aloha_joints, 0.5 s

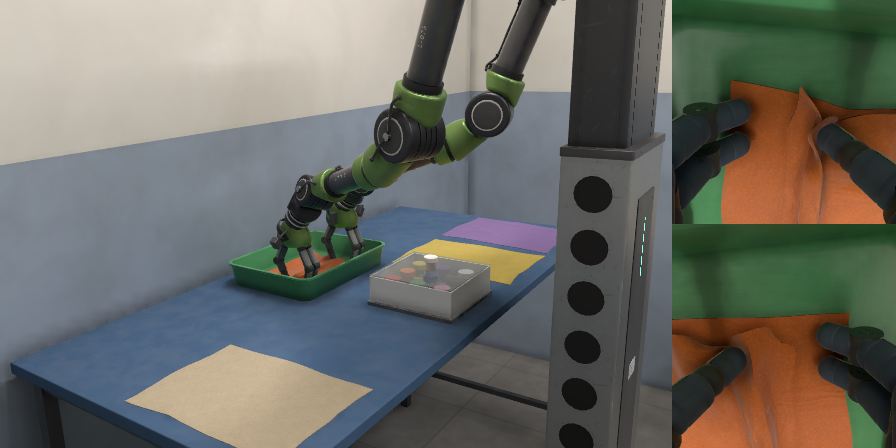R joints -16 14 55 -20 -32 -150, 565 -100 23, 0 0 -100, -100 0 0, 43, tips 0 -32 146, 12 28 147, -12 28 147. L joints -16 13 57 -20 -32 -151, 560 99 22, 0 0 -100, 100 -1 0, 40, tips 0 29 145, 12 -28 147, -12 -28 147. Torso joints 795. Base. Camera -412 1234 555, 58 -77 -26, -81 -59 -3
[-0.287, 0.221, 0.990, -0.343, -0.556, -2.628, 0.32, 0.000, 0.029, 0.145, 0.012, -0.028, 0.147, -0.012, -0.028, 0.147, -0.286, 0.237, 0.967, -0.357, -0.553, -2.612, 0.34, 0.000, -0.032, 0.146, 0.012, 0.028, 0.147, -0.012, 0.028, 0.147, 0.795, 0.000, 0.000, 0.000]

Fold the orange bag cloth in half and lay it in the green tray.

[-0.284, 0.202, 1.077, -0.305, -0.625, -2.674, 0.32, 0.000, 0.030, 0.146, 0.012, -0.029, 0.147, -0.012, -0.029, 0.147, -0.283, 0.218, 1.052, -0.317, -0.620, -2.659, 0.34, 0.000, -0.030, 0.146, 0.012, 0.028, 0.147, -0.012, 0.029, 0.147, 0.795, 0.000, 0.000, 0.000]
